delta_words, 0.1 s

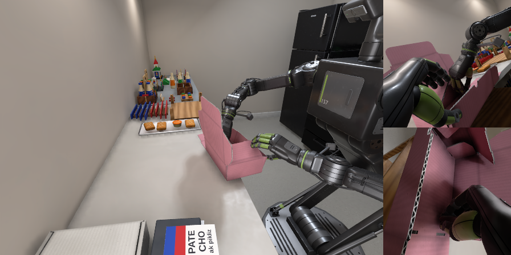R 95 453 710, -44 90 3, -10 -1 -99, 0, tips 13 42 124, 20 54 125, 4 53 125, -12 53 120, -28 54 108. L 245 385 575, -47 61 63, 52 77 -36, 55, tips 16 -12 124, 21 -82 125, 4 -82 126, -12 -82 122, -27 -84 109. Base. Camera 1312, -2 44 90, 100 5 0

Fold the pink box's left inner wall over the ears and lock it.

R down 16 away 2 tipaway 1 tipright 1t506536480i499480491m501491496r500498499l500500500 L left 5 down 1 away 3 tipnear 4 tipleft 3 close 1t499499500i500500500m501500501r500500500 B500500500
